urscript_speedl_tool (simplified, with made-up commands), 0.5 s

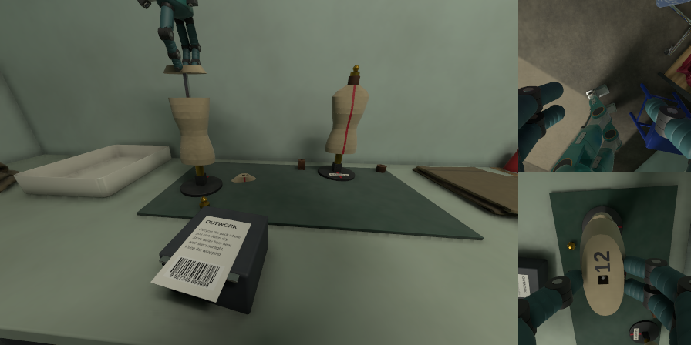R -170 -66 456, -1 100 2, 11 -2 99, 33, tips 0 -26 145, 12 23 146, -12 24 146. L -419 -6 -398, 1 100 0, -45 1 89, 73, tips 0 46 145, 12 -44 147, -12 -44 147. Base. Head -52 24. Camera 1055, 0 40 92, 100 0 0

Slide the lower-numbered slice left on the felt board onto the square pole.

right: speedl(in_tool([0.000, 0.000, 0.100, 0.00, 0.00, 0.00]), a=5)
right: rq_move(219)
right: set_thumb([0.000, -0.006, 0.003])
right: set_index([0.000, 0.005, 0.004])
right: set_middle([0.000, 0.005, 0.004])
left: speedl(in_tool([0.000, 0.000, 0.000, 0.00, 0.00, 0.00]), a=5)
left: rq_move(108)
left: set_thumb([0.000, 0.000, 0.000])
left: set_index([0.000, 0.000, 0.000])
left: set_middle([0.000, 0.000, 0.000])
set_base([0.000, 0.000, 0.000])
set_head([0.00, 0.00])
